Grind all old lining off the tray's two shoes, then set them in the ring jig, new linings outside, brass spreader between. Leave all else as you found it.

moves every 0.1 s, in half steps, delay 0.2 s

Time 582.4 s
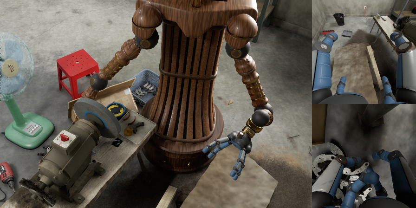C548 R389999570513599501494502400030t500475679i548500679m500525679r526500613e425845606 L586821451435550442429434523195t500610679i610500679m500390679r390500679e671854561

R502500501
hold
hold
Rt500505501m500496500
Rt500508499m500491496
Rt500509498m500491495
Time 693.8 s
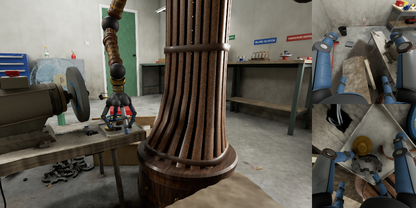C513 R452575475500600500590500545087t500446678i624500674m499554679r384500677e428436549 L500407337417550474444434550195t500610679i610500679m500390679r390500679e623439402

R508462502
R504488500
hold
hold
R500502498
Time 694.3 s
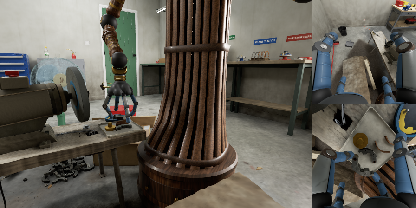C513 R454564476500600500590500545087t500446678i624500674m499554679r384500677e425432553 L500407337417550474444434550195t500610679i610500679m500390679r390500679e623439402

hold
R500502498
hold
R500502498
hold
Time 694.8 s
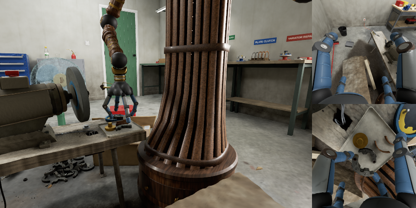C513 R454565476500600500589500545087t500446678i624500674m499554679r384500677e425433553 L500407337417550474444434550195t500610679i610500679m500390679r390500679e623439402

hold
hold
hold
hold
hold
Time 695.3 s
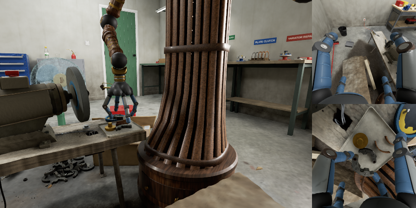C513 R454565476500600500589500545087t500446678i624500674m499554679r384500677e425433553 L500407337417550474444434550195t500610679i610500679m500390679r390500679e623439402

hold
hold
hold
hold
hold
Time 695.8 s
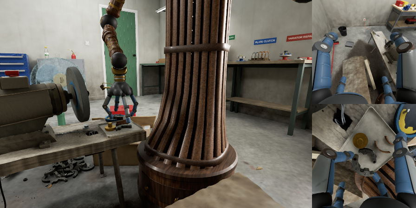C513 R454565476500600500589500545087t500446678i624500674m499554679r384500677e425433553 L500407337417550474444434550195t500610679i610500679m500390679r390500679e623439402

hold
hold
hold
hold
hold
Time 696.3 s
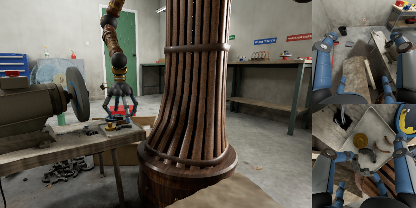C513 R454565476500600500589500545087t500446678i624500674m499554679r384500677e425433553 L500407337417550474444434550195t500610679i610500679m500390679r390500679e623439402

hold
hold
hold
hold
hold
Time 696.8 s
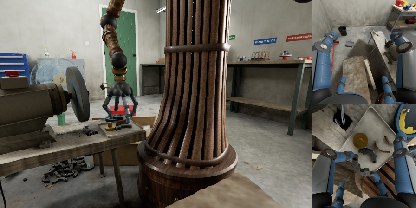C513 R454565476500600500589500545087t500446678i624500674m499554679r384500677e425433553 L500407337417550474444434550195t500610679i610500679m500390679r390500679e623439402

hold
hold
hold
hold
hold
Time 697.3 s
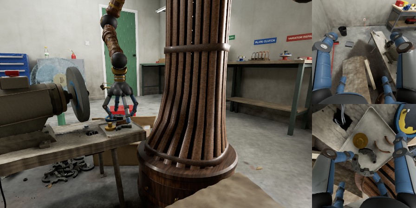C513 R454565476500600500589500545087t500446678i624500674m499554679r384500677e425433553 L500407337417550474444434550195t500610679i610500679m500390679r390500679e623439402

hold
hold
hold
hold
hold
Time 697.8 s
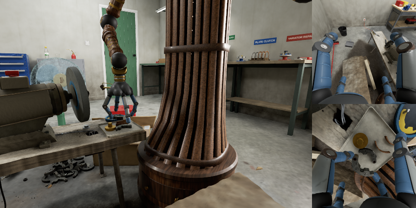C513 R454565476500600500589500545087t500446678i623500674m499554679r384500677e425433553 L500407337417550474444434550195t500610679i610500679m500390679r390500679e623439402

hold
R498494502500506500500
R490458522500530500500
R480418546500554500500
R476400558500566500500
